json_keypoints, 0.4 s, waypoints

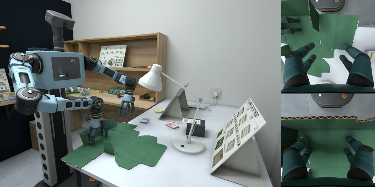R 394 -40 761, 0 0 -100, -2 100 0, 90, tips 18 -53 131, 19 53 131, -19 53 131, -19 -54 131. L 447 179 857, 0 -24 -97, -2 97 -24, 66, tips 19 41 131, 19 -41 131, -19 -41 131, -19 40 131. Base. Camera 1018 -640 1212, -48 85 -21, 87 49 1
{"right": {"points": [393.6, -40.6, 881.0, 394.9, -95.2, 760.9, 392.7, 14.3, 761.1], "thumb": [18.4, -53.2, 131.1], "index": [18.6, 52.6, 131.3], "middle": [-18.6, 52.9, 131.2], "ring": [-18.6, -53.5, 131.2]}, "left": {"points": [447.5, 207.6, 973.6, 446.5, 220.7, 846.9, 448.2, 137.4, 867.3], "thumb": [18.7, 40.6, 131.1], "index": [18.6, -41.3, 131.0], "middle": [-18.6, -41.2, 131.4], "ring": [-18.6, 40.3, 131.1]}, "base": [0.0, 0.0, 0.000]}

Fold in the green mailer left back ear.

{"right": {"points": [394.1, -41.3, 870.5, 395.1, -97.2, 750.5, 392.9, 14.2, 750.4], "thumb": [17.6, -51.6, 131.6], "index": [18.6, 55.7, 131.2], "middle": [-18.6, 49.4, 132.0], "ring": [-18.6, -51.1, 132.7]}, "left": {"points": [495.7, 259.7, 941.4, 497.4, 229.7, 819.4, 498.9, 165.7, 858.1], "thumb": [18.7, 37.0, 131.0], "index": [18.6, -36.4, 131.0], "middle": [-18.6, -37.3, 131.4], "ring": [-18.6, 36.3, 131.1]}, "base": [-0.1, -0.1, 0.000]}
